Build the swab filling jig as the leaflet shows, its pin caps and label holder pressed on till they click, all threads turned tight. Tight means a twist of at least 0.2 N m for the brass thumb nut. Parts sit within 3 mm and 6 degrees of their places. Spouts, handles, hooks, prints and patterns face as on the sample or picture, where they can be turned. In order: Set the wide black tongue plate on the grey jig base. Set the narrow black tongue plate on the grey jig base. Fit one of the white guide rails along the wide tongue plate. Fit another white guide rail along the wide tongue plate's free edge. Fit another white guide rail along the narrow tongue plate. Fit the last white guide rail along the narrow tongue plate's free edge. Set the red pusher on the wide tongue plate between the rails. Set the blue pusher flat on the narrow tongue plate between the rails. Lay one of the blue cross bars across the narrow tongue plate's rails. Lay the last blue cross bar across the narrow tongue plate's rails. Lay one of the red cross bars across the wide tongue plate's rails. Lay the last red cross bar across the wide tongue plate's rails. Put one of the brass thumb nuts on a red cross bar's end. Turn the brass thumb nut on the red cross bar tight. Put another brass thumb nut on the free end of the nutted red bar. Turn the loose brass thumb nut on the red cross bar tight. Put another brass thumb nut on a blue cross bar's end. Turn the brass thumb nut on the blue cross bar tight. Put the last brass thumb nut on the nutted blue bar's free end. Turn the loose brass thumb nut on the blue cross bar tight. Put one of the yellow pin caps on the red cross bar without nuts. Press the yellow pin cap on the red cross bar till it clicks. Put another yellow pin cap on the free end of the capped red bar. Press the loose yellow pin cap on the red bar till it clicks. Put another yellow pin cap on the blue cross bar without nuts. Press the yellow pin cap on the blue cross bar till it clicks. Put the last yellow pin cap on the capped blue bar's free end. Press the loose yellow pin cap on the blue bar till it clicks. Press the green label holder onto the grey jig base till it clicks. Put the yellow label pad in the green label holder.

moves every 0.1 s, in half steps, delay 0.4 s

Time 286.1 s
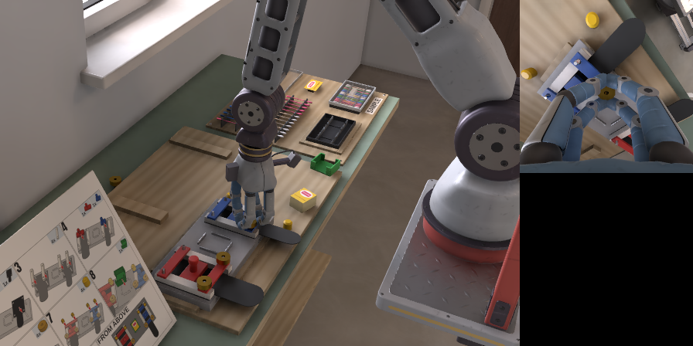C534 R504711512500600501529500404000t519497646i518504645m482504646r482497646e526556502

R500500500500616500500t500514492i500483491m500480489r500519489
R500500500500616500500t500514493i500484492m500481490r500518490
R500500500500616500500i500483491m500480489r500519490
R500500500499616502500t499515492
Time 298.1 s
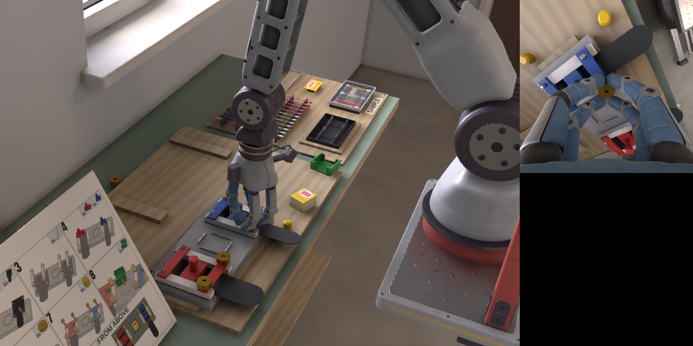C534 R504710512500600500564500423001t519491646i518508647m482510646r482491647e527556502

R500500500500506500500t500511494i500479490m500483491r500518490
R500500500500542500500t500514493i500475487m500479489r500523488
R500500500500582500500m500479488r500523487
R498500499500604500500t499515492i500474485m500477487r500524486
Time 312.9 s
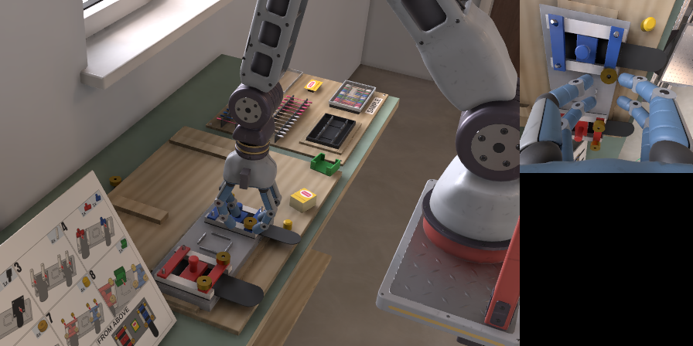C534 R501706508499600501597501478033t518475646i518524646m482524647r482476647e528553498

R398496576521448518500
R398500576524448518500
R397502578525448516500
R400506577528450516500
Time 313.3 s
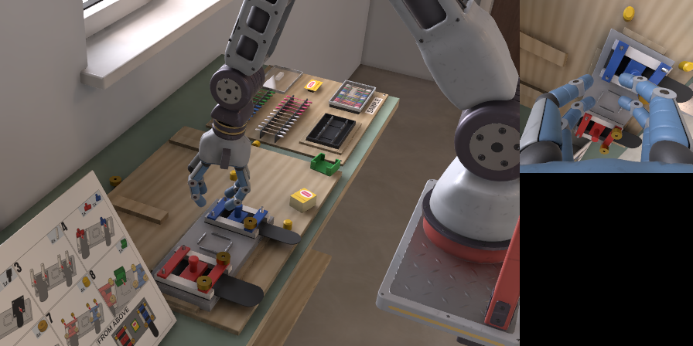C534 R484702521486599506599513508033t518475646i518525647m482525646r482475647e529553500

R398508576529450514500
R398514576532450514500
R400518577533452512500
R406524572532458511500
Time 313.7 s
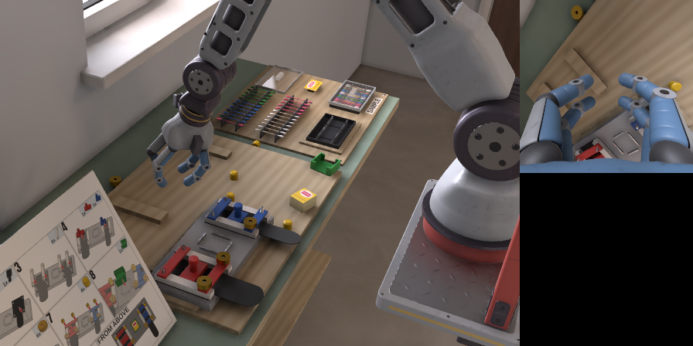C534 R463702537471595514587519546033t518475646i518525647m482525646r482475647e525559506

R415528564531462508500
R437534550526472505500
R460538533519484504500
R481526516510494503500
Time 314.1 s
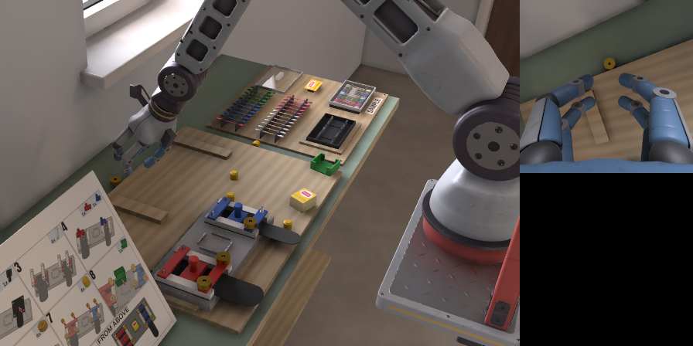C534 R442705552457588522564512576033t518475646i518525647m482525646r482475647e518570512

R494512505
hold
hold
R501500498
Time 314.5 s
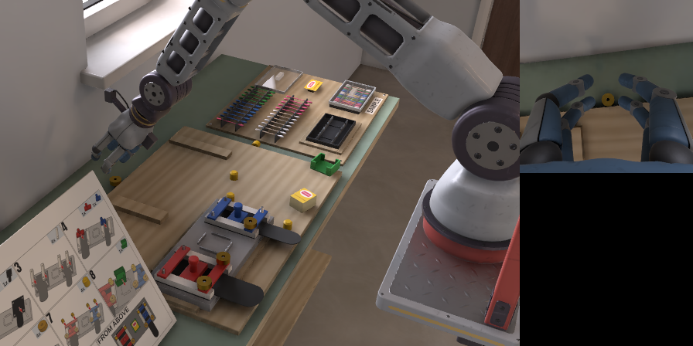C534 R430712561450582527549501587033t518475646i518525647m482525646r482475647e512583517

hold
hold
R501502498
hold
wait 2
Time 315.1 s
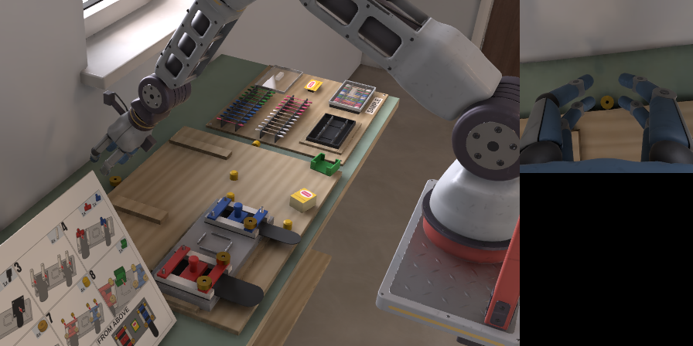C534 R430712562450582528549501587033t518475646i518525647m482525646r482475647e511584517

R500510500
R500522500
R501530498
R503532500t501501500i500498500m500499500r500503500
R500530500t501500500i500499500r500502499
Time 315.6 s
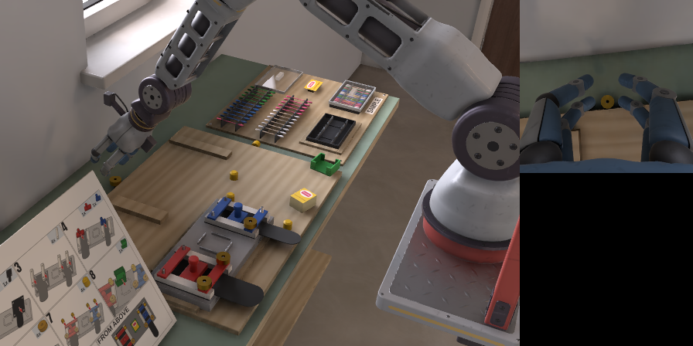C534 R430712561450582528549501587033t518475646i518525647m482525646r482475647e511584517

R500526500t500504499i500493498m500494499r500508498
R500516500t500501500i500499500m500499500r500502500
Ri500499500m500499500
Rt500505499i500493498m500493498r500507498
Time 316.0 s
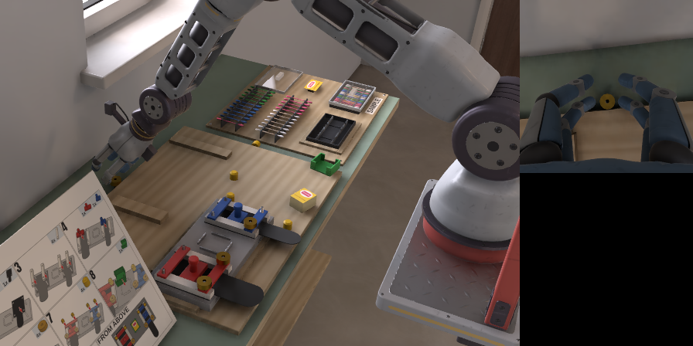C534 R430719561450582528549501587032t518476646i518524647m482525646r482476647e509588518

Rt500501500i500500501m500500501r500501500
Rt500503501i500498501m500497501r500503501
Rt500503501i500498501m500502501r500498501
Rt500504500i500495500
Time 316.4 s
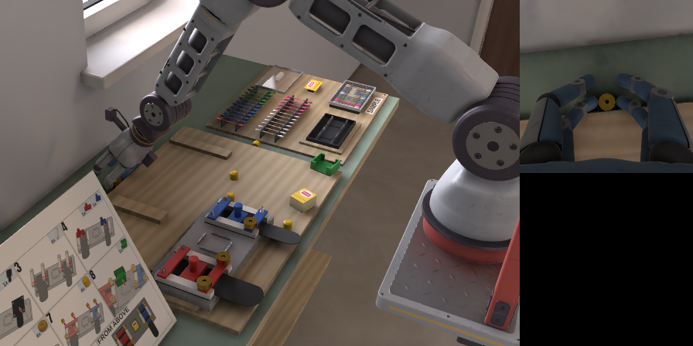C534 R430721561450582528549501587028t519477646i518521646m482522646r482479647e508591519

Rt500501499i500499499m500498499r500502499
Rt500505498i500493497m500490497r500510497
Rt500509496i500487494m500483494r500517494
Rt500501501i500499501m500501500r500499500
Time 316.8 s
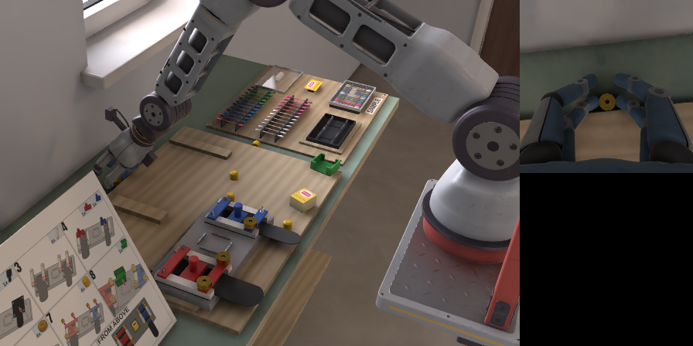C534 R430721561450582528549501587019t519482647i518517647m482521647r482481647e508591519

Rt500499501i500501501m500495499r500505499
Rt500502499i500497499m500488496r500512495
Rt500510496i500487494m500480493r500520492
Rt500509496
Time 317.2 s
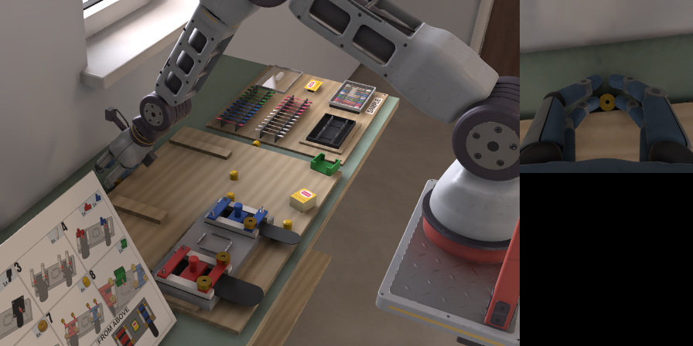C534 R430721561450582528549501587003t519489644i518508643m482519646r482483646e508591519

Rt500505498
Rt500497501i500502501m500490497r500510497
Rt500493502i500508503m500497499r500504499
Rt500494502i500508503r500504499
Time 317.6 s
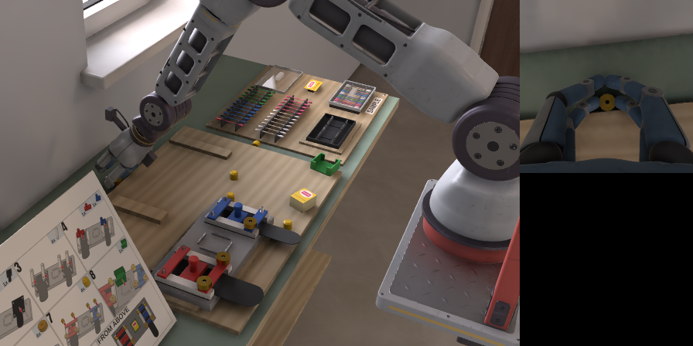C534 R430721561450582528549501587000t519492643i518505642m482518646r482484646e508591519

Rt500498501i500503502m500493498r500507498
Rt500506498i500493497m500485495r500515495
Rt500510496i500487494m500480492r500520492
R500496500
R500478500r500519492
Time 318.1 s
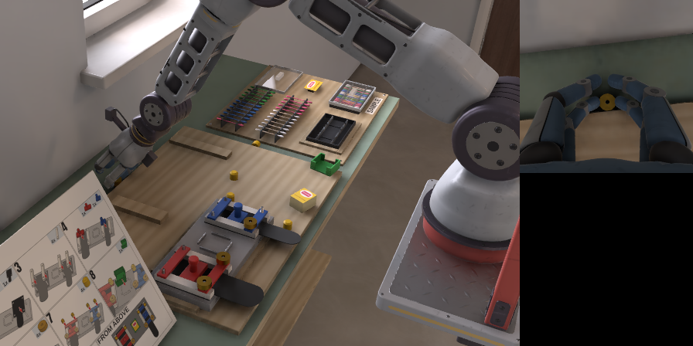C534 R430721561450582528549501587008t519486645i518511644m482519646r482483646e508591519

R504456498502496497500t500498501i500503501m500490497r500510496
R520442490507480488500t500493502i500508503m500496499r500503499
R535442484510466477500t500494502i500508503
R539456484511464476500t500498501i500503502m500493498r500507498
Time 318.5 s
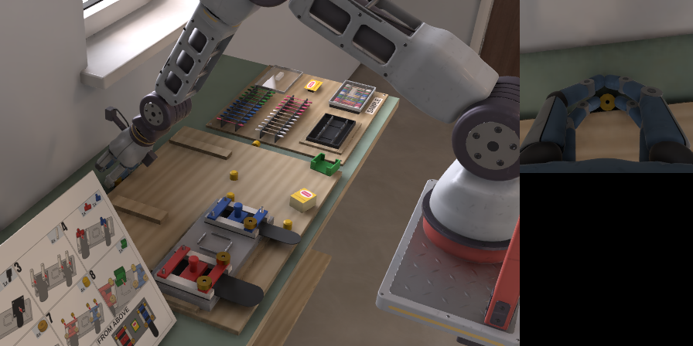C534 R430721561450582528549501587000t519492643i518504642m482519646r482484646e508591519

R532476487508468479500t500506498i500492497m500485495r500515494
R528486486506472482500t500510496i500486494m500481492r500520492
R527486488506472482500m500481492
R527486488506472482500t500504498i500494497r500519492
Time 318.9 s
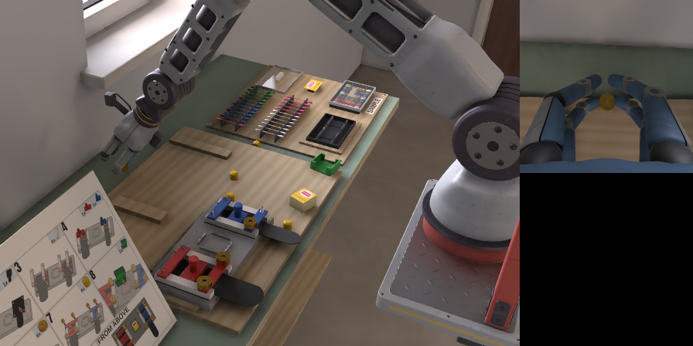C534 R435709559454585525534491593008t519486645i518511644m482519646r482483646e513581517

R536484482507462478500t500498501i500503501m500491497r500510496
R556482472508442466500t500494502i500509503m500497499r500504499
R570480467508424459500t500494502
R576482465507416458500t499500500i500500501m500490497r500510496
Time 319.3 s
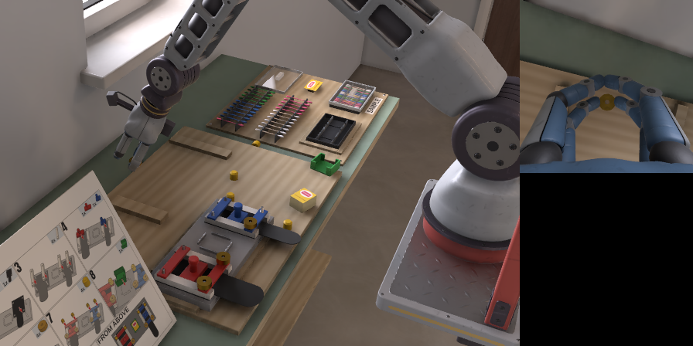C534 R441706556461590521513483598000t519492643i518504642m482518646r482483646e516575515

R579484464501414458500t500508497i500489496m500482494r500518493
R579488464497412460500t500509496i500487494m500480492r500520492
R578490463492410464500r500519492
R576492465485410466500t500502499i500497498m500484494r500516494
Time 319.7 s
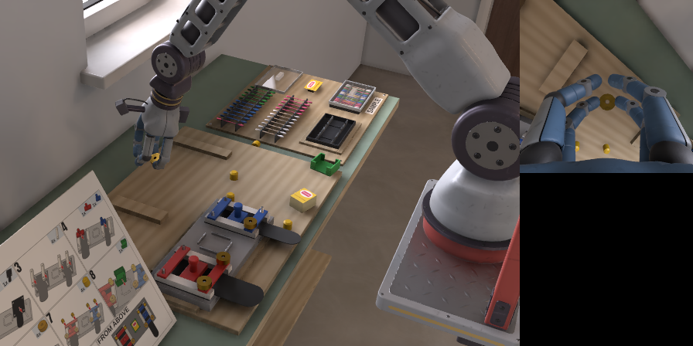C534 R453703551476596512466480592008t519486645i518511644m482519646r482483646e520569514

R576494465481412468500t500495502i500507502m500495498r500506498
R579498464476412472500t500493502i500509503m500497499r500504499
R579500464472412474500t500496502i500505502m500494498r500506498
R578502466467414478500t500504499i500495498m500486495r500514495
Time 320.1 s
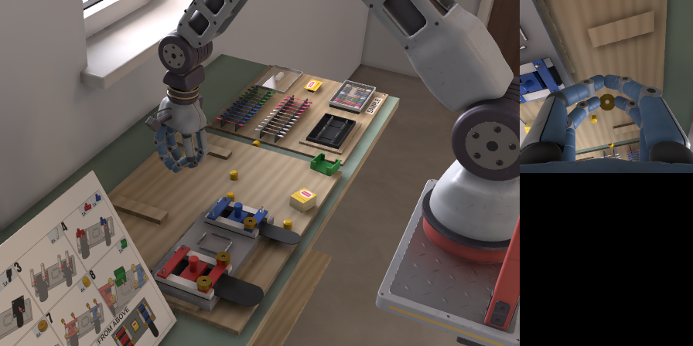C534 R470700543498600501415497553000t518492643i518504642m482518646r482484646e523564512

R578504463463414480500t500510496i500487494m500480492r500519492
R578504463458416483500
R574508465454420485500i500493497
R572512467451426488500t500498501i500502501m500489497r500511496
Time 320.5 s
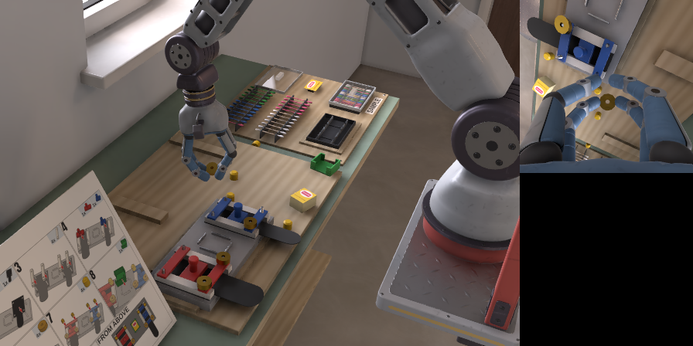C534 R487700535520597490402519492008t518486645i518511644m482520646r482483646e525563513

R563514472456436492500t500493503i500508504m500496499r500503499
R548518479464452495500
R531518486475468496500t501500500i500500501m500490497r500510497
R515510494t500508496i500490495m500482493r500518493
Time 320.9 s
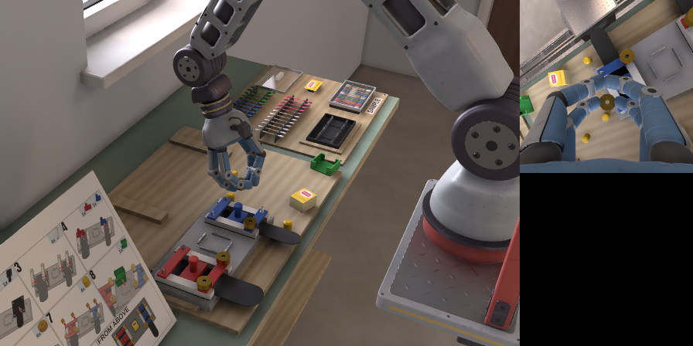C534 R503701527540589478427517434000t518492643i518504641m482519646r482484646e523565514

R504502498496496499500t500510496i500487494m500480492r500520492
Rt500506497i500491495r500519492
Rt500502499i500497498m500484494r500516493
Rt500495502i500507502m500494498r500505498
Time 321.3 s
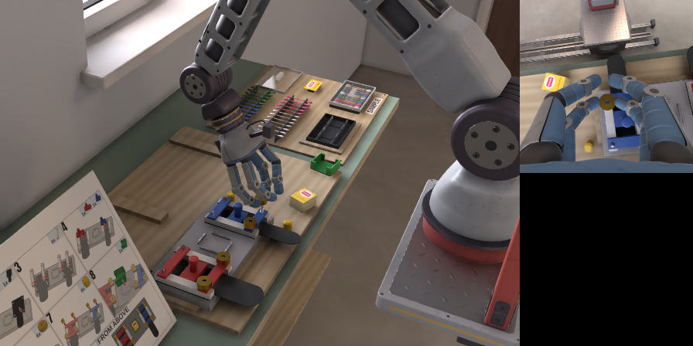C534 R512704523550582472451501413005t519488645i518509644m482519646r482483646e521569516

R500500500t500493503i500509504m500496499r500503499
R501502498t500495502i500507503r500504499
R501506498t500503499i500496499m500488496r500512496
R500508500t500510496i500487494m500481493r500519492
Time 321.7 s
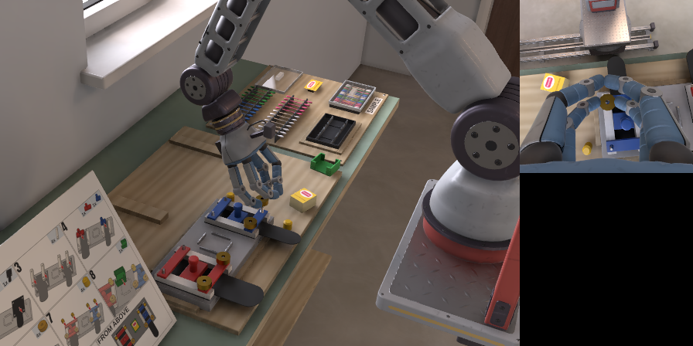C534 R513704523551581472451500413000t519491643i518504642m482519646r482484646e521570517

R500510500i500487494m500481492r500520492
R500510500i500492496
R500510500t500500499i500499500m500486495r500514495
R500510500t500493502i500508503m500497499r500504498
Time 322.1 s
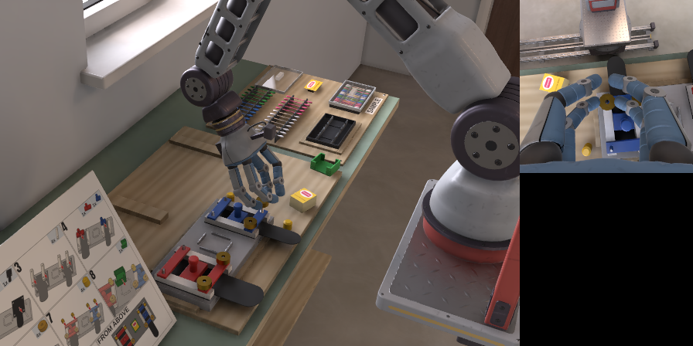C534 R513705523551581472451500413004t519489644i518509644m482519646r482483646e520570517

R501508498r500504498
Rt500498501i500503501m500493498r500509497
Rt500506498i500492497m500486495r500517494
R500500500t500510496i500487494m500482493r500521492
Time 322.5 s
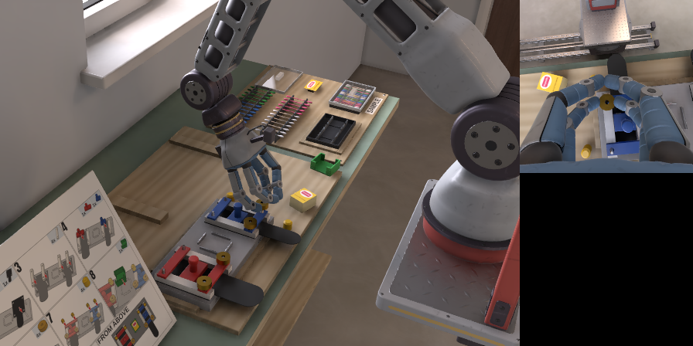C534 R513707523551582472451500413000t519491643i518505642m482518646r482483646e520572517

Rm500482493
Rt500502499i500497498m500486494r500516493
Rt500492502i500510502m500497498r500504498
Rt500481503i500523504m500509500r500491500
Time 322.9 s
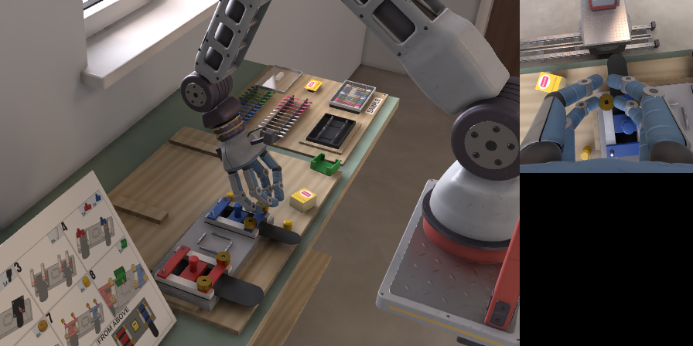C534 R513707523551582472451500413000t519490644i518506643m482517646r482482646e519572518

Rt500480503i500525505m500512501r500488501
Rm500513501r500487501
Ri500508501m500507501r500493501
hold
hold
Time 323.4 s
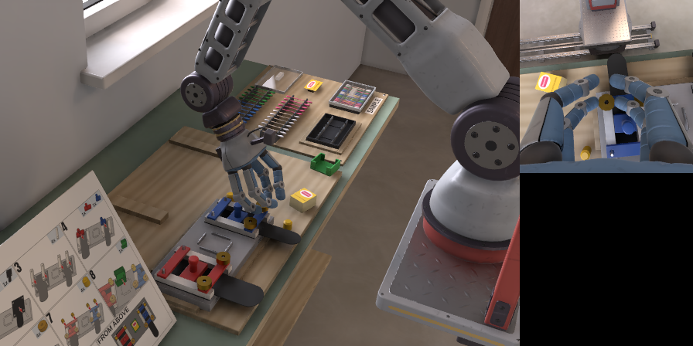C534 R513707523551581472451500413022t519479645i518517645m482521645r482479646e519572518

hold
Rm500499500
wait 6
R499500502
hold
hold
R500498500502500501500
R500488500501496506500
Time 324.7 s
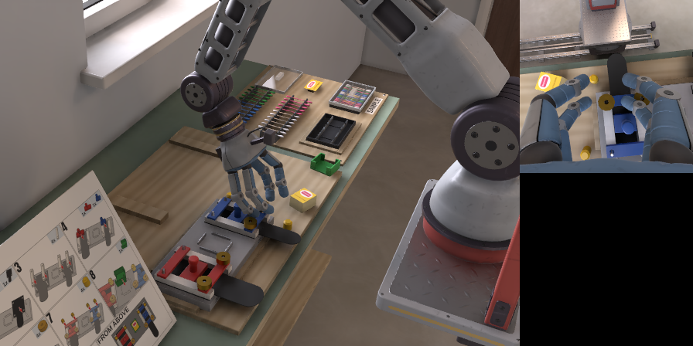C534 R513707523551582472451500413043t519470646i518530646m482530647r482469647e519572518

R500480500499488512500t500501500i500499500m500498500r500503499
R500482500498474526500t500505500i500495500m500495500r500506499
R497490500497460540500t500508500i500492500m500492500r500509500
R497496500500446550500t500510500i500489500m500490500r500511500
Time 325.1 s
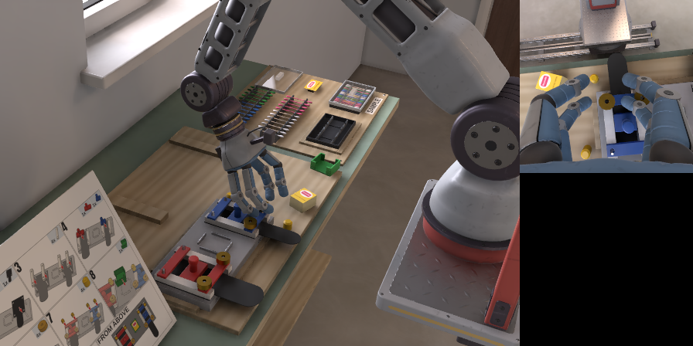C534 R513707523550582472451500413043t519470646i518530646m482530647r482469647e519572517

R497498500502436554500t500501500i500497500m500497500r500503500
R497498500507434550500t500506498i500490497m500490497r500509497
R497500500511440546500t500502500i500498500m500498500r500502500
R497504500511450536500t500503501i500497501m500497501r500503501
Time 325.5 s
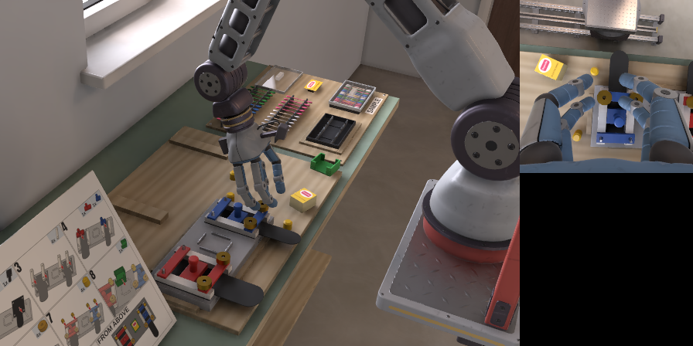C534 R512704523537591480472491404032t519476646i518524646m482524647r482476647e525564514

R499504502511464526500t500499501i500500501m500500501r500500501
R499504502508480513500t500506498i500490497m500490497r500510497
R500500500504492505500t500501500i500499500m500498500r500501500
Rt500505499i500493498m500493498r500507498
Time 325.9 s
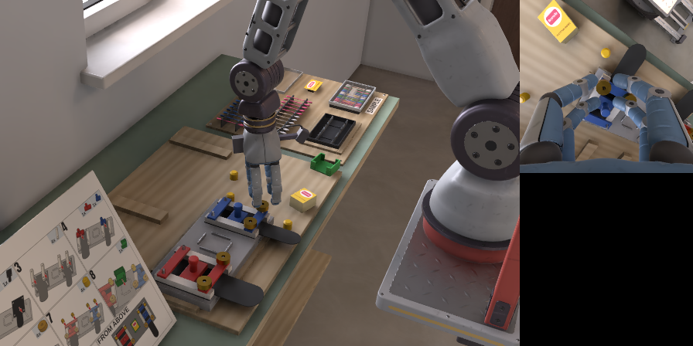C534 R510705524509600496519494402019t519482646i518517646m482517646r482483646e533554510

Rt500498502i500505502m500505502r500495502
R500502500t500499501
R500506500
R500512500t500501500i500501500m500500501r500499500
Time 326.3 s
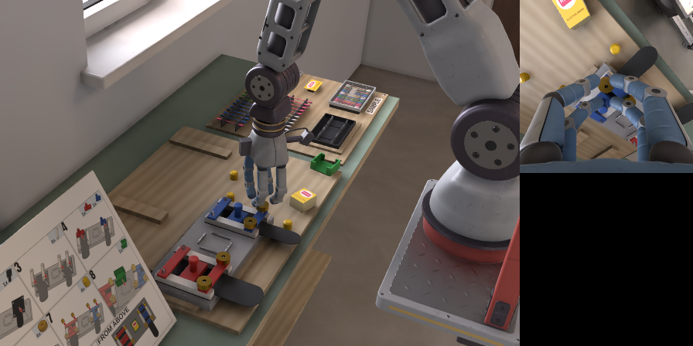C534 R510705524500600501532501405013t519484646i518513645m482513645r482487645e535552509

R500518500i500499500m500499500r500501500
R500520500
R500520500
R500514500r500501500
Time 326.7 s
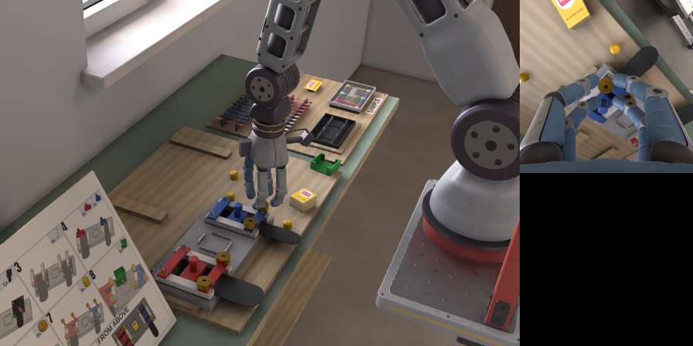C534 R510706524500600501532501405017t519484647i518517647m482517647r482483647e534553509

R500508500
hold
hold
Rt500502500i500498500m500498500r500502500
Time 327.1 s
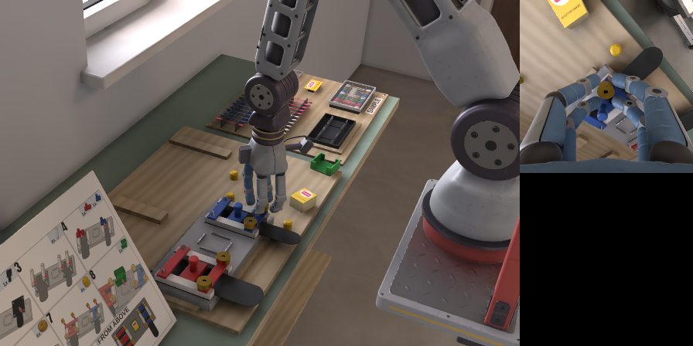C534 R510710524500600501532500405015t519485647i518516647m482515647r482484647e532555511

Rt500505500i500495500m500494500r500505500
Rt500505500i500495500
Rt500505500i500495500m500494500r500505500
Rt500505500i500495500m500494500r500505500
Rt500505500i500495500m500494500r500505500
Rt500500499i500495500r500505500
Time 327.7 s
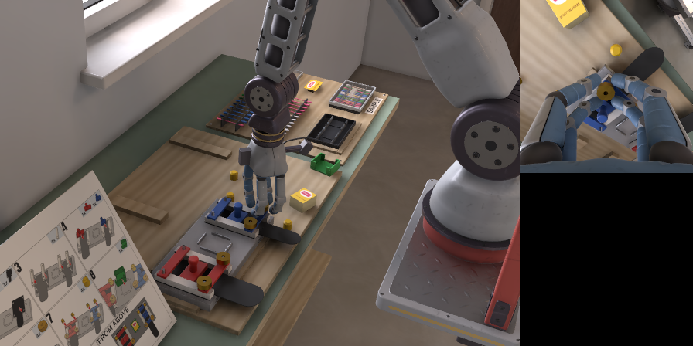C534 R510711524500600501532500405011t519487647i518514647m482514647r482487647e531556511

Rt500514492i500479489m500479488r500520489
Rt500529482i500462472m500461471r500538472
Rt499535475i500455460m500454458r500546459
Rt499533476i500457462m500455460r500544461
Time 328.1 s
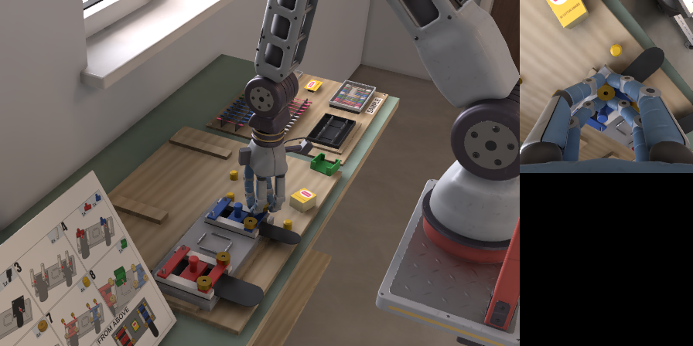C534 R510711524500600501532501405000t519492647i518508647m482507647r482492647e531556511

R499500502500508500500t499530479i500459466m500457464r500542466
R499500502499546502500t500525484i500465474m500463473r500535474
R499500502499588502500t500520489i500471482m500470481r500529482
R500500500500610500500t500519490i500472483m500471482r500528483
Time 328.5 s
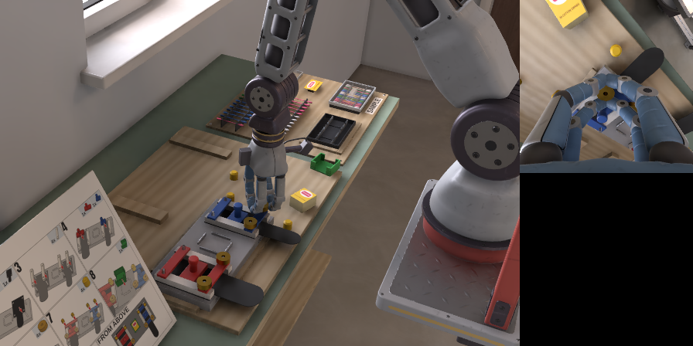C534 R510711524500600501532500405000t519496645i518505646m482504646r482495645e531556511

R500500500500614500500i500473483r500527483
R500500500500614500500m500472482
R500500500500616500500t500517490i500475485m500474484r500525485
R500500500500616500500t500516492i500477487m500476486r500523487
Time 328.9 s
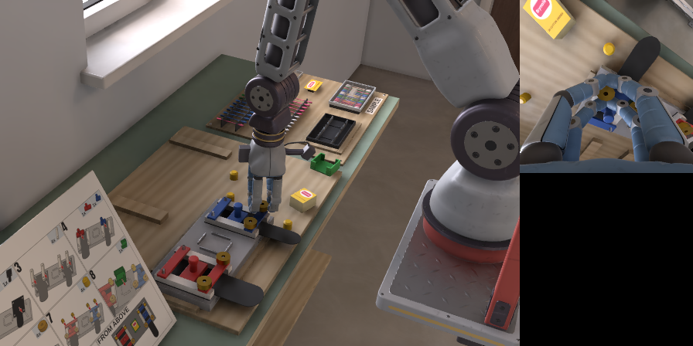C534 R510711524500600500502500400000t519496645i518505646m482505646r482495646e531556511

R500500500500616500500t499515493i500478488m500477487r500522488
R500500500500614500500i500479488r500521488
R500500500499614502500t499514493i500480489m500478488r500520489
R501500498499616502500
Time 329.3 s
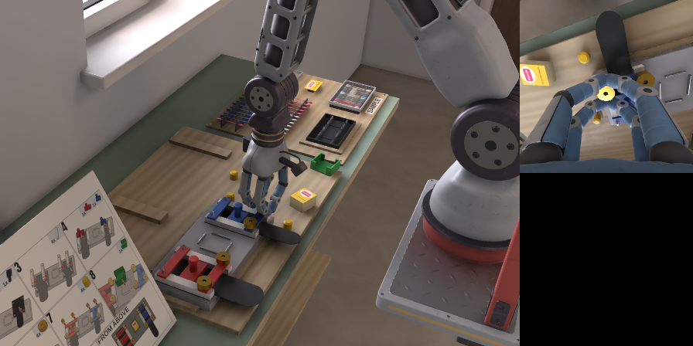C534 R510711524500600500429500430000t519495646i518505646m482505646r482495646e531556511

R501500498500616500500t500514493m500479489
R501500498500616500500i500481489r500519490
R501500498500614500500
R501500498499614502500t500513493
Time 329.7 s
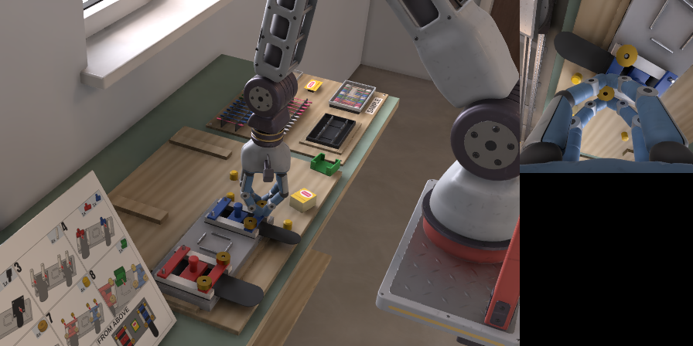C534 R510711524500600500400500504000t518495646i518505646m482505646r482495646e531556511

R500500500499614502500
R500500500500616500500
R498500499498616499500m500479489
R498500499500616500500
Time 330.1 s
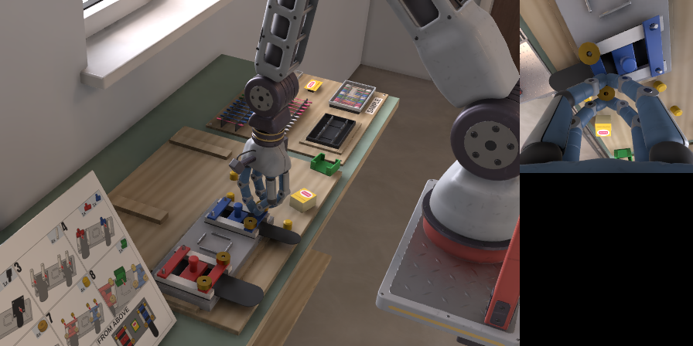C534 R510711525500600500435500576000t519495646i518506646m482505647r482495646e531556511

R500500500500616500500
R500500500500614500500
R500500500500614500500i500483491
R498498499500614500500
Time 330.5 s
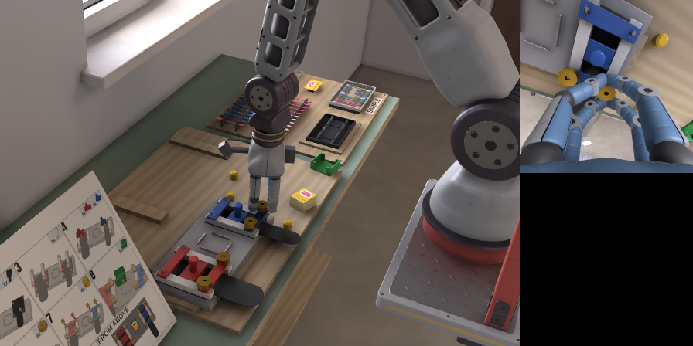C534 R510711524500600500510500599000t519496646i518506646m482505647r482495646e531556511

R498498499500616500500m500481489r500517491
R500500500500616500500t499506496i500489494m500487492r500511494
R500500500500608500500t499497500i500501499m500499497r500499499
R500500500500570500500t499491501i500509501m500507500r500491501
